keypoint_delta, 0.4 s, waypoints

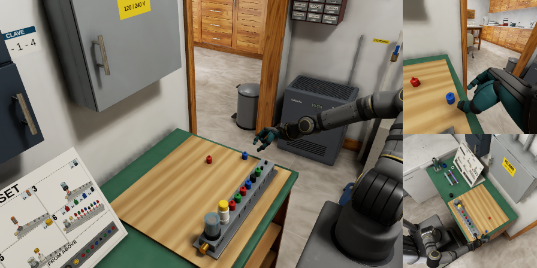R 195 694 929, -65 74 -15, -18 4 98, 19, tips 13 17 104, 13 61 105, 5 36 62. Base. Camera 1579, -1 57 82, 100 2 0

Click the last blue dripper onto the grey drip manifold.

R458533492500500495499501503t500500500i500500501m500500500 B500500500
